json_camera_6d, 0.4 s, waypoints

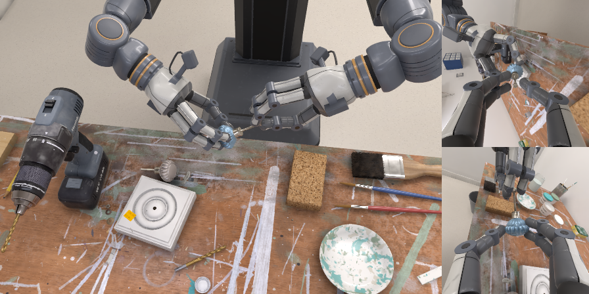R 2 -25 645, 78 62 11, -25 47 -85, 30, tips 0 -24 145, 12 24 146, -12 22 146. L 70 -47 619, -84 35 42, 54 43 72, 13, tips 0 15 145, 12 -14 146, -12 -14 147. Camera 660, -6 -53 -85
{"right": {"position": [0.002, -0.025, 0.645], "rotation": [0.574, -0.631, -0.522, -0.250, 0.472, -0.845], "gripper": 0.030, "thumb": [0.000, -0.024, 0.145], "index": [0.012, 0.024, 0.146], "middle": [-0.012, 0.022, 0.146]}, "left": {"position": [0.070, -0.047, 0.619], "rotation": [-0.067, -0.833, 0.549, 0.543, 0.432, 0.721], "gripper": 0.013, "thumb": [0.000, 0.015, 0.145], "index": [0.012, -0.014, 0.146], "middle": [-0.012, -0.014, 0.147]}}

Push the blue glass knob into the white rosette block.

{"right": {"position": [0.002, -0.025, 0.645], "rotation": [0.574, -0.631, -0.522, -0.250, 0.472, -0.846], "gripper": 0.015, "thumb": [0.000, 0.006, 0.131], "index": [0.012, -0.001, 0.137], "middle": [-0.012, -0.003, 0.135]}, "left": {"position": [0.073, -0.042, 0.620], "rotation": [0.421, -0.085, 0.903, 0.351, 0.933, -0.076], "gripper": 0.013, "thumb": [0.000, 0.015, 0.145], "index": [0.012, -0.014, 0.146], "middle": [-0.012, -0.015, 0.147]}}
